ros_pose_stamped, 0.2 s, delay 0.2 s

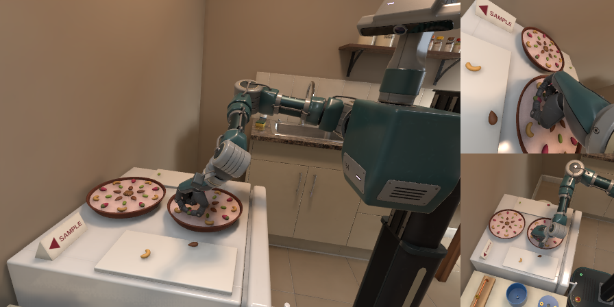R 508 29 44, 0 -1 -100, 91 -42 1, 2, tips 17 34 106, 19 58 108, 7 44 67, -10 41 60, -21 40 54. Base. Camera 369 579 432, 7 -94 -33, -99 -11 9
pose: {position: {x: 0.5083, y: 0.0290, z: 0.0440}, orientation: {x: 0.844, y: 0.537, z: -0.002, w: 0.007}}
gripper: {position: 0.0017}
thumb: {thumb_x: 0.0173, thumb_y: 0.0340, thumb_z: 0.1061}
index: {index_x: 0.0190, index_y: 0.0576, index_z: 0.1077}
middle: {middle_x: 0.0067, middle_y: 0.0438, middle_z: 0.0666}
ring: {ring_x: -0.0097, ring_y: 0.0408, ring_z: 0.0598}
little: {little_x: -0.0212, little_y: 0.0403, little_z: 0.0540}
base: {forward: 0.0000, left: 0.0000, turn_left: 0.000}

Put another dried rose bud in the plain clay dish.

pose: {position: {x: 0.5058, y: 0.0391, z: 0.0319}, orientation: {x: 0.831, y: 0.557, z: 0.001, w: 0.004}}
gripper: {position: 0.0000}
thumb: {thumb_x: 0.0175, thumb_y: 0.0364, thumb_z: 0.1051}
index: {index_x: 0.0194, index_y: 0.0548, index_z: 0.1065}
middle: {middle_x: 0.0067, middle_y: 0.0438, middle_z: 0.0671}
ring: {ring_x: -0.0098, ring_y: 0.0410, ring_z: 0.0597}
little: {little_x: -0.0209, little_y: 0.0403, little_z: 0.0538}
base: {forward: 0.0001, left: -0.0001, turn_left: 0.000}
